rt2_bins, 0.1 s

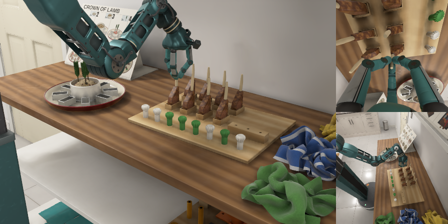R 589 11 986, 0 0 -100, -81 59 0, 4, tips 0 -10 152, 8 4 152, -11 6 152. Base. Camera -402 -833 1415, 68 61 -40, 66 -75 -1

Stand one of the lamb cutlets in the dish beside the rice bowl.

0 128 128 128 128 128 128 230 128 128 128 128 128 129 128 128 128 128 128 128
